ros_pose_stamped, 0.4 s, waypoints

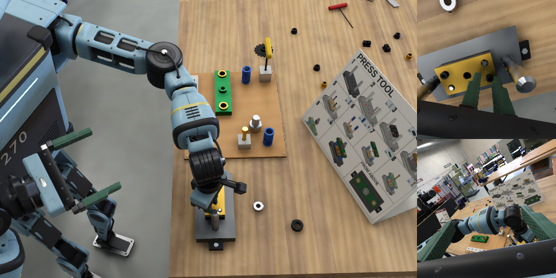R 410 -87 455, 56 83 -9, 77 -55 -33, 110. L 564 71 78, 4 0 -100, -12 -99 -1, 20. Base. Camera 771 -382 1102, -24 52 -82, 93 38 -3
right_pose: {position: {x: 0.4101, y: -0.0869, z: 0.4545}, orientation: {x: -0.701, y: -0.235, z: -0.533, w: 0.411}}
right_gripper: {position: 0.1100}
left_pose: {position: {x: 0.5644, y: 0.0705, z: 0.0775}, orientation: {x: -0.998, y: 0.061, z: -0.018, w: 0.002}}
left_gripper: {position: 0.0198}
base: {forward: 0.0000, left: 0.0000, turn_left: 0.000}

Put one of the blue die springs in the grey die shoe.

right_pose: {position: {x: 0.4099, y: -0.0864, z: 0.4544}, orientation: {x: -0.701, y: -0.235, z: -0.533, w: 0.411}}
left_pose: {position: {x: 0.5678, y: 0.2199, z: 0.1239}, orientation: {x: -0.989, y: -0.047, z: -0.141, w: 0.006}}
left_gripper: {position: 0.0578}
base: {forward: -0.0001, left: 0.0002, turn_left: 0.000}
